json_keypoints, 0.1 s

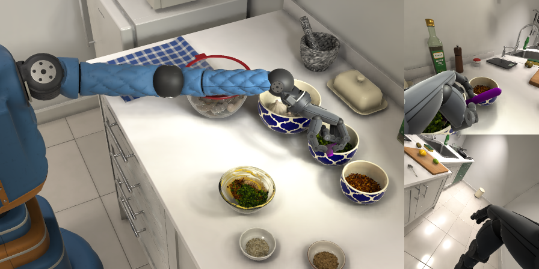R 432 16 268, 0 0 -100, 100 0 0, 96, tips 17 -13 122, 29 106 124, 6 107 125, -18 107 121. L 526 855 87, 60 -14 -79, -35 -93 -10, 3, tips 17 -32 108, 25 -57 109, 6 -45 64, -14 -43 56. Camera 1191 163 1003, -65 32 -69, 44 90 0
{"right": {"points": [432.0, 15.8, 388.0, 373.7, 15.6, 268.1, 489.7, 15.5, 267.8], "thumb": [16.8, -12.7, 121.9], "index": [29.1, 105.9, 123.5], "middle": [5.6, 107.0, 124.6], "ring": [-18.0, 106.8, 121.1]}, "left": {"points": [454.7, 871.8, 181.6, 522.3, 844.6, 85.6, 530.3, 865.7, 87.9], "thumb": [17.0, -31.8, 108.0], "index": [24.8, -56.7, 108.9], "middle": [5.6, -45.1, 63.7], "ring": [-13.6, -43.1, 56.0]}}

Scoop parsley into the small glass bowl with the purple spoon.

{"right": {"points": [431.7, 15.7, 388.0, 373.6, 15.5, 268.0, 489.6, 15.5, 268.0]}, "left": {"points": [460.9, 863.3, 187.0, 516.2, 839.7, 82.7, 524.3, 857.8, 84.8], "thumb": [20.3, -41.8, 103.6], "index": [23.9, -48.3, 104.2], "middle": [5.6, -45.2, 63.6], "ring": [-13.5, -43.2, 55.9]}}
